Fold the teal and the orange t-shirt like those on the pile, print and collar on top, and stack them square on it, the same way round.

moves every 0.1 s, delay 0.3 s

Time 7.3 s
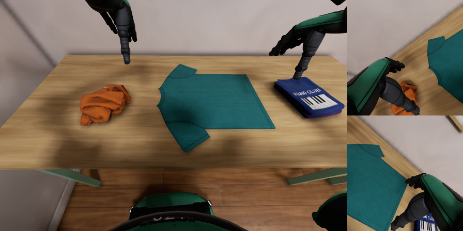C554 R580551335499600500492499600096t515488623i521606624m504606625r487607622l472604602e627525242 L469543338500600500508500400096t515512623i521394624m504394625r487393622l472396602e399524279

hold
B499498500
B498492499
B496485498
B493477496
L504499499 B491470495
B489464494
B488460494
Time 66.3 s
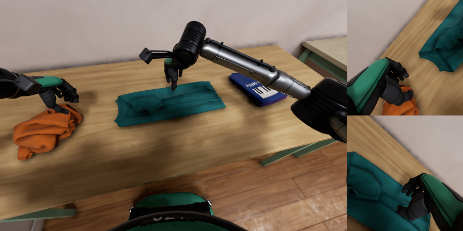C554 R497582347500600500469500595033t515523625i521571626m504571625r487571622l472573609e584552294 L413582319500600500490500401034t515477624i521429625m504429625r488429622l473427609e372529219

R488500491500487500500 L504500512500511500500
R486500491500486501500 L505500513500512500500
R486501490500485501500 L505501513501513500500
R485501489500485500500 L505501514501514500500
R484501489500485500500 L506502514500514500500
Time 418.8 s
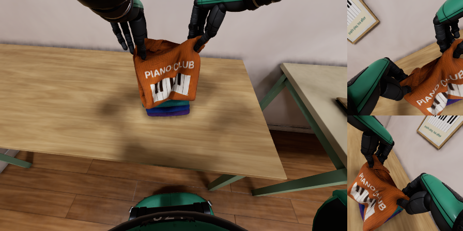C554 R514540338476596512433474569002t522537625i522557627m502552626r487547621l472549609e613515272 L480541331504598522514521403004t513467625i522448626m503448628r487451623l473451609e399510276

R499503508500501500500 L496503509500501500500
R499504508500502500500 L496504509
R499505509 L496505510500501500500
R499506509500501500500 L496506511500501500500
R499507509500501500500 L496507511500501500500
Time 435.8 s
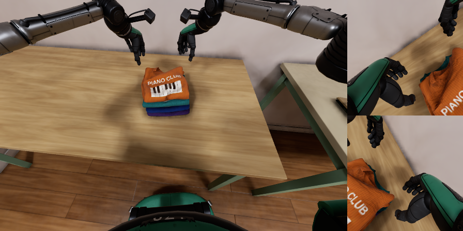C554 R513574388497600498447500585049t515514625i521579626m504579626r488579622l473582610e576523300 L463575382503600500495500400050t515486625i521421625m504421625r487421622l472421609e411528287

R495505498500496500500t500509500i500493500m500494500r500495500l500494500 L507504496500508500500t500491500i500505500m500504500r500506500l500505500
R494505498500497500500t500504500m500497500r500496500l500495500 L507504497500509500500t500496500i500504500m500504500r500504500
R494506497499497501500t500502499i500497499m500498499 L508505497500509499500t500500499i500501499m501500500l500502500
R494506497500496501500t500502500m500499500 L509506497500509499500t500493498i500506499m500503500
R494506498500496500500 L509507497500509499500t500498500i500501500
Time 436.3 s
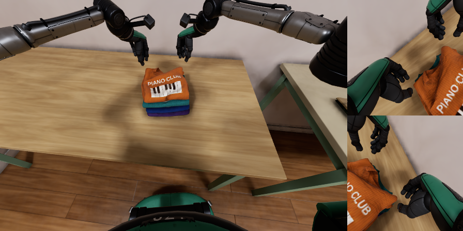C554 R510577388497600498442500581019t515530625i521564626m504563626r488564622l472567610e575525301 L467578380504600499481500402020t515471625i521436625m504435625r487435622l472434609e411529287

R493506498500496500500t500501500 L509507498500509500500t500494499i500502500m500501500
R492507498500497500500 L509507498500508500500t501486496i500507498m500504499
R492508498500497500500 L509508498500508500500t500502500i500498500m500500501
R491508498500496500500 L509508498500508499500t499505502
R492509498 L508509499500506500500m500498501
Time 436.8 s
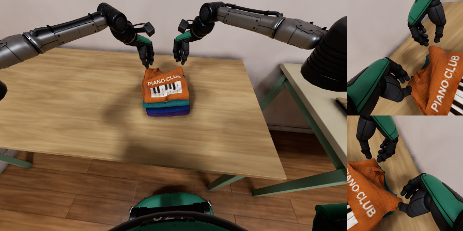C554 R507580387496600497436500577015t515532624i521562625m504562626r488562622l472565610e573527301 L472581379505600498464500407012t515466623i521440625m504438625r487437622l472435609e412532288

R494509499500498500500 L506509499500504500500
R497509499 L503509499t500501500
R499509499 L500509499500501500500
R500510499 L500509500
R500510500e499501500 L500509500
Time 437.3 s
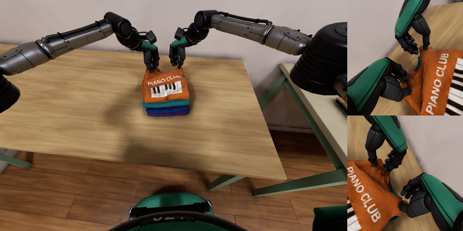C554 R503585386496600496432500574015t515532624i521562625m504562626r488562622l472565610e570530302 L476586378505600497454500411016t515468625i521438625m504438626r487437622l472435609e414536289

R500509500 L500509500
R500507500 L499509499
R500507499 L500507500e500500500
R500506499 L500506500e500499500
hold
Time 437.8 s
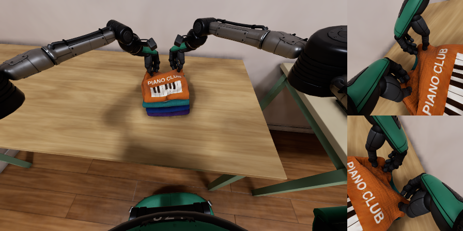C554 R503590386496600496432500574015t515532624i521562625m504562626r488562622l472565610e570532302 L476591378504600497454500411016t515468624i521438625m504437626r487437622l472435609e415538289

hold
L500500499
hold
R501500500
R501501500t499499501 L499501500
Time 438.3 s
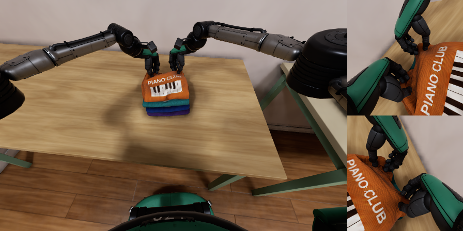C554 R503592386496600496432500574015t515532624i521562625m504562626r488562622l472565610e570533302 L476593378504600497454500411016t515468624i521438625m504437626r487437622l472435609e415538289

R502503499 L498503501
R502503499 L497503501
R503502499t499499500 L497502500t501501500
R504501498 L497501500
R504501498500501500500 L496501500500499500500
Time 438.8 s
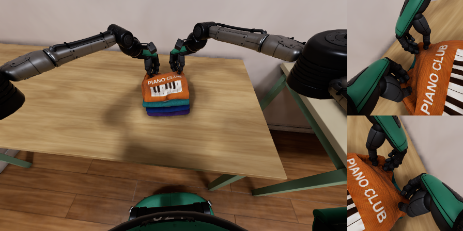C554 R503593385496600497432500574015t515532625i521562625m504562626r488562622l472565610e570533302 L475594378504600497454500411016t515468624i521438625m504437626r487437622l472435609e415538289

R505501498 L495501501i500501501
R505500498500501500500t499499500 L495501501500499500500t499501500m500501499
R504500498500501500500 L496501501500498500500
R505500499500502500500 L496500501
R505500499500502500500 L495500501500498500500
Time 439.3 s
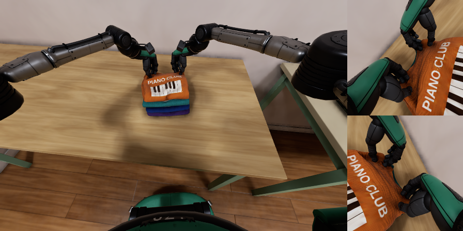C554 R505593385496600496433500574015t515532625i521562625m504562626r488562622l472565610e572533302 L473594379505600497455500411016t516468624i521437626m504437626r487437622l472435609e414539288

R504500498500502500500t500498500 L495500501
R503500498i500499501 L496500501500499500500i501501499
R503500499500501500500 L497500500500499500500t498501501
hold
L499500500
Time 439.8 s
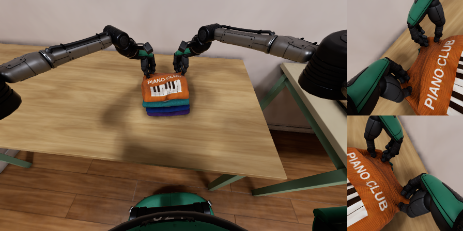C554 R508593384496600497436500577016t514531624i521563625m504562626r488562622l472565610e575532301 L471594379505600498457500410015t516469624i521438626m504438625r487437622l472435609e413539288

Li499500500m500499501
Rt500501500i499499499 Lt498501500
hold
hold
Lt498501500
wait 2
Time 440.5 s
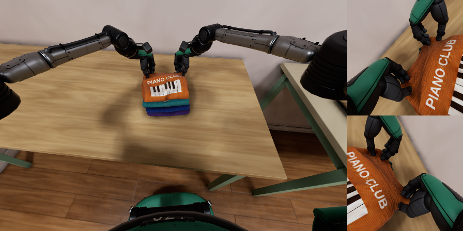C554 R508593384496600497436500577015t515532624i521562625m504562626r488562622l472565610e576532301 L470594379505600498458500409015t515468625i521438625m504437626r487437622l472435609e412539288

Ri501500500
hold
R500499500t501500500 L500499500
R500495500 L500496500
R500490500 L499492500
R500487500 L499488500t499502499
R500486499t499500500 L499486499
R500485499 L500485499t501500500
R501485499 L500485500
R501486498e502490499 L501486499
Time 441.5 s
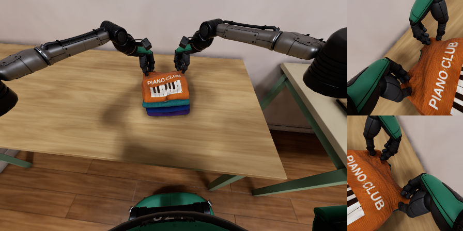C554 R508589384496600497436500577015t516532624i521562625m504562626r488562622l472565610e576531300 L470591379505600498458500409016t514469624i521438625m504437626r487437622l472435609e412538288

R501486497500501500500 L500487496
R502486494 L500487493
R503488490 L501488490
R503489487500501500500 L501489487
R503491486 L501490485e489491494
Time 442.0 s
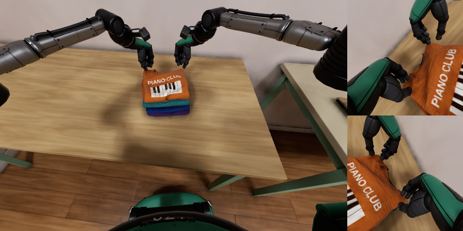C554 R509582383496600497437500578015t515532624i521562625m504562626r488562622l472565610e578526300 L470584378505600498458500409016t515469624i521438625m504437626r487437622l472435609e411535287

R503492486500501500500 L501491485
R503494487500501500500 L502493485
R503495488500501500500 L501495487
R502497490 L501496490
hold
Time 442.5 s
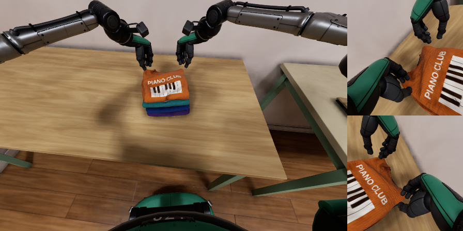C554 R511577376496600497438500579015t515532624i521562625m504562626r488562622l472565610e585522297 L471578371505600498458500409016t515469624i521438625m504437626r487437622l472435609e406531284

hold
hold
hold
R499499495 L501500494
R499499489 L502500489
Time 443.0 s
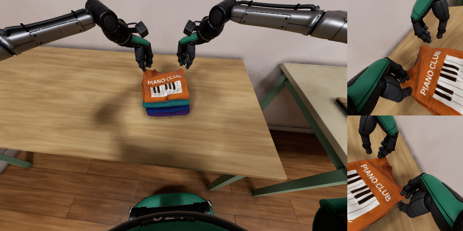C554 R511576373496600497439500579015t515532624i521562625m504562626r488562622l472565610e588521295 L471577368505600498458500409016t515469624i521438625m504437626r487437622l472435609e403530283

R499499486500501500500 L502500486
R499500485 L502500485
R499501485e507494495 L503501484
R499501484 L503501484
R498500483 L503501483
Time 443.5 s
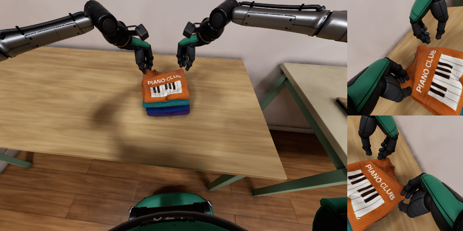C554 R511576368496600497439500579015t515532624i521562625m504562626r488562622l472565610e590520294 L472577364505600498458500409016t515469624i521438625m504437626r487437622l472435609e401530281

R499501483 L503502482
R499502484 L503503483
R498502484 L503503484
R498503484 L503504484e495497495
R498504484 L503504484
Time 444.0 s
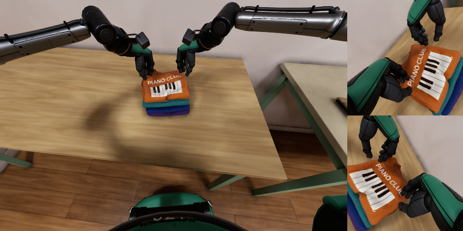C554 R510577359496600497439500580015t515532624i521562625m504562626r488562622l472565610e594518291 L474578354505600498458500409016t515469624i521438625m504437626r487437622l472435609e397531278

R498505484 L503505484
R498507484 L503509485
R498509485 L503510487
R498510487 L502510488
R498510491 L502511491
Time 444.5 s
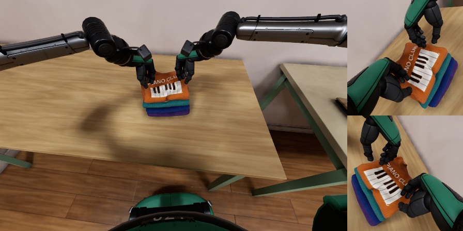C553 R509580351496600497439500580015t515532624i521562625m504562626r488562622l472565610e598518289 L475582346505600498458500409016t515469624i521438625m504437626r487437622l472435609e394531275

R499509494 L501511494
R500509497e499501501 L501510497
R500510499e499500501 L500509499
R500510500 L500510499
R500509500 L500509500
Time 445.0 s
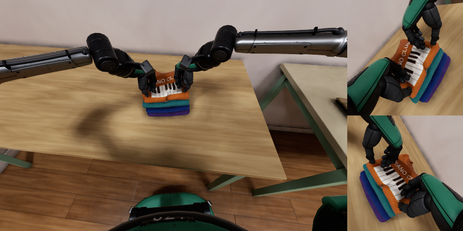C554 R509585346496600497439500580015t515532624i521562625m504562626r488562622l472565610e599520288 L476587341505600498458500409016t515469624i521438625m504437626r487437622l472435609e392533273

R500509499 L500509499
R500509499 L500507500
R500508500 L500507500
R500506500 L500507500
R500503500
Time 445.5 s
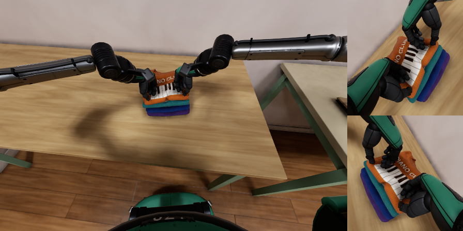C554 R509590345496600497439500579015t515532624i521562625m504562626r488562622l472565610e599521289 L476592341505600498458500409016t515469624i521438625m504437626r487437622l472435609e392535273

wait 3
Lt500499500
hold
Lt501499500
hold
hold
R501501499 L500501500
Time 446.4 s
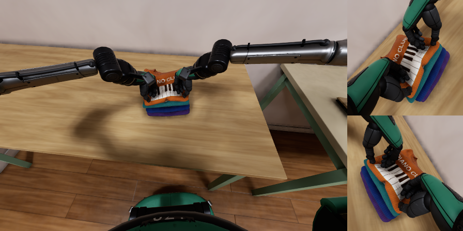C554 R509592345496600497439500580015t515532624i521562625m504562626r488562622l472565610e598522289 L476594341505600498458500409015t515468624i521438625m504437626r487437622l472435609e392536273

R501502499
R502503499 L499502499
R502502499 L499502499
R503502498 L498502499t500501499
R503501498 Lm500501499
R503501498 L498501500t499501500
R504500498 L498500500
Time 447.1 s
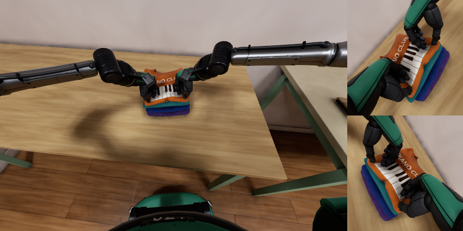C554 R509593345496600497439500580015t515532624i521562625m504562626r488562622l472565610e599523289 L476595341505600498458500409015t515468624i521438625m504437626r487437622l472435609e392537273

R504500498 L497500499t500498500i500502500m500501500r500505500l500505500
R504500498 L497500499t501493498i500504499m500502500r500507500l500506500e499496499
R504500497 L497500499t501490497i500506498m500503499l500506500
R505500497 L498500500t500494499i500504499
R504500498 L498501499t500499500i500501500m500501500
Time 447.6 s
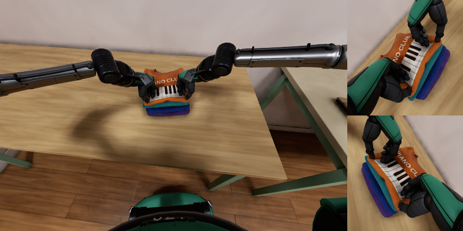C554 R511594344496600497439500579015t515532624i521562625m504562626r488562622l472565610e601523287 L475595341505600498458500409015t515468624i521439625m504438625r487440622l472438609e392537272

R503500499 L498500499t499503501i500498501l500501500
Li500499501r500501500l500501500
Rm500500499 Lt499503501r500502500l500502500
Lm500501500
Lt500502501
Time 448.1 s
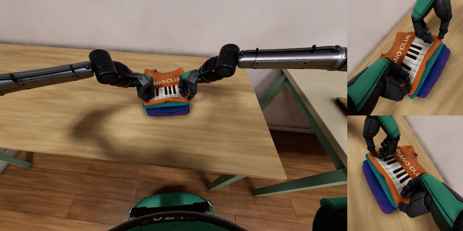C554 R513594343496600497439500580015t515532624i521562625m504562626r488562622l472565610e602523286 L474595340505600498458500409007t516463623i521442625m504440625r487444622l472442609e391536272

hold
Lm500501500r500501500l500501500
hold
hold
Rm500499501
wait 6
R500495500m500500499 L500496500
R500491499 L500491500
R500488499 L499487500
R501486500 L499486500
R501485500e502492497 L499486500
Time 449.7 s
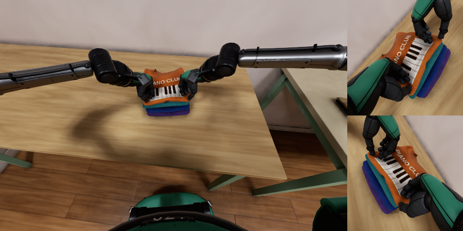C554 R513592343496600497439500580015t515532624i521562625m504562625r488562622l472565610e602523286 L474594340505600497458500409009t515466624i521443625m504441625r487447622l472445609e391536271

R500487500e501493498 L500486500
R500488500e500495499 L500487500t500503500i500495500m500496500r500491500l500491500
R500490500e500495499 L500489500
R500493500 Li500496500
Ll500497500
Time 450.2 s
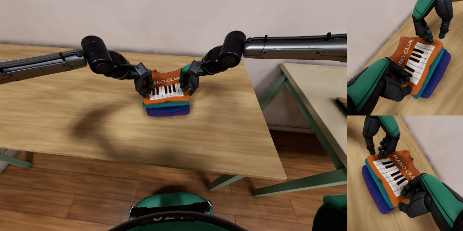C554 R513586343496600497439500580015t515532624i521562625m504562625r488562622l472565610e603520285 L473587340505600498458500409009t515466624i521442625m504441625r487447622l472445609e390533271

L500500499
hold
R501499500t500497500i500503500m500503500r500503500l500503500 L499499500t500504500i500497500m500497500r500496500l500496500
R503495500t500491500i500509500m500509500r500509500l500508500 L497495500501499500500t500509500i500491500m500491500r500490500l500491500
R505489501501501500500t500486500i500514500m500514501r500511500l501511500 L495489501501498500500t500514500i500486500m500486500r501489500l500487500
R507485502501502500500t500483500i500517500m500517501r500512500l500516500 L493486501501498500500t500517500i500483500m500483500r501488500l500486500
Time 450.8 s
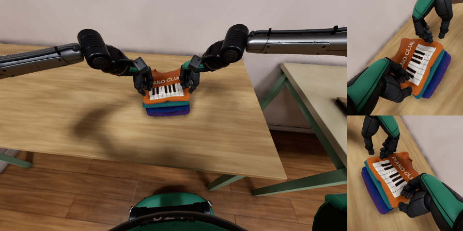C554 R513583343496600497439500580015t515532624i521562625m504562625r488562622l472565610e603519284 L473585340505600498458500409016t515469624i521438625m504437625r487438622l473436609e390532271

R509484502501502500500t500482500i500517500m500518500r500514500l500518499 L492485501501498501500t500518500i500482500m500483500r500486500l500482500
R510484502502502500500t500482500i500517500m500518500r500517501l500515498 L491484502501498501500t500518500i500482500m500482500r500483501l500483498
R510484503502502501500t500482500i500518500m500518500r500519500l500512497 L490483503501498500500t500518500i500482500m500482500r500481500l500485496
R511484504501503500500t500482499i500518499m500518500r500518499l500513495 L488484503501498500500t500518499i500486500m500482500r500482499l500488494
R513485504501503500500t501486498i500513498m500514499r500516499l499512494 L487485503502497500500t500514499i500490500m500487500r500484499l499489495
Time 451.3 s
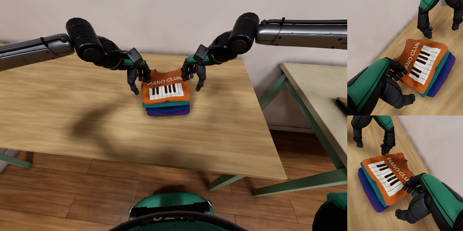C554 R517577344496600498441499581058t515510625i521584625m504584626r487580622l472587609e606517282 L470578341505600500461501408060t515490624i521415625m504416625r488419622l472412610e389530269

R514486505501503500500r500511500 L486486504i500493499r500489499l499493496
R515487505501503500500r500506500 L485487504501498500500r500494500l499495497e495494493
R516488506501503500500m500501500e506497490 L483488505501497501500e495492492
R517490506502503500500 L483488505501497501500
R517490507502503499500 L483488506502497500500
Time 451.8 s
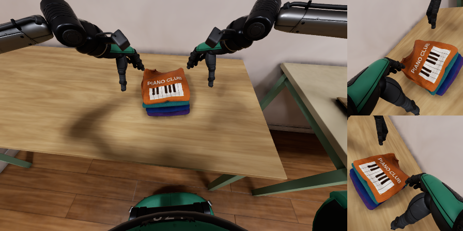C554 R524569346495600501446496584096t515489623i522605624m504606625r487606622l472601604e609517278 L463570343505600502465504406096t515512623i521396625m504394625r488394621l472399604e386528266

R517491507501503499500 L482490506502498500500
R518490508501503500500 L482490507501498501500
R519492508501503500500 L481491507501498501500
R519493508501503500500 L482492507501498500500
R517494508502503500500 L482493507501498500500
